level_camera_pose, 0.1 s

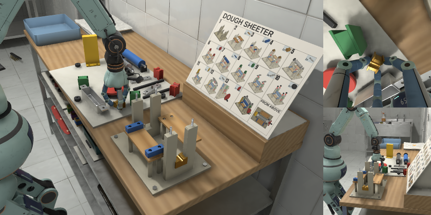R -156 630 956, 0 100 0, -63 -1 -78, 32, tips 0 -25 147, 19 12 145, -20 14 146. Base. Camera 660, 1 56 83, 100 -2 0
R461657489500600500437499422032t500500500i500500500m500500500 B500500500

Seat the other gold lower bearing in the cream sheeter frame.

R461657489500600500437499422014t500511496i494493497m509491496
